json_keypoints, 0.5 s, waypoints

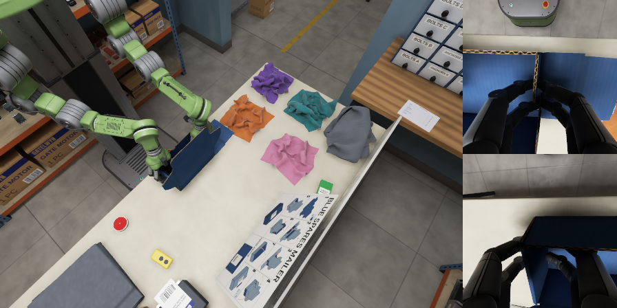R 532 -82 829, 21 -15 -97, 3 99 -14, 20, tips 19 -17 146, 18 19 145, -18 17 146, -18 -17 146. L 554 124 826, -4 -5 -100, 0 100 -5, 0, tips 19 2 144, 18 -12 145, -18 -6 142, -18 8 143. Base. Camera 1013 -211 1806, -30 34 -89, 78 63 -2
{"right": {"points": [507.0, -64.9, 944.6, 531.0, -102.4, 831.4, 532.4, -62.5, 825.6], "thumb": [18.8, -16.9, 145.5], "index": [18.4, 19.4, 145.5], "middle": [-18.4, 17.1, 145.7], "ring": [-18.4, -16.6, 145.7]}, "left": {"points": [558.5, 129.8, 945.4, 553.8, 133.7, 825.2, 553.7, 113.7, 826.2], "thumb": [18.8, 1.5, 143.7], "index": [18.4, -12.2, 145.2], "middle": [-18.4, -5.5, 141.6], "ring": [-18.4, 8.4, 143.5]}, "base": [0.0, 0.0, 0.000]}

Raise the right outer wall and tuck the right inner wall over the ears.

{"right": {"points": [506.4, -70.7, 944.6, 530.8, -98.0, 829.9, 531.4, -78.2, 827.1], "thumb": [18.8, 8.1, 132.8], "index": [18.4, -14.3, 129.3], "middle": [-18.4, -17.6, 126.9], "ring": [-18.4, 19.2, 125.6]}, "left": {"points": [557.2, 130.6, 940.9, 552.6, 134.4, 820.6, 552.5, 114.4, 821.6], "thumb": [18.8, -7.7, 139.3], "index": [18.4, 1.2, 140.1], "middle": [-18.4, 5.5, 136.7], "ring": [-18.4, -1.9, 139.2]}, "base": [0.5, 0.0, 0.000]}
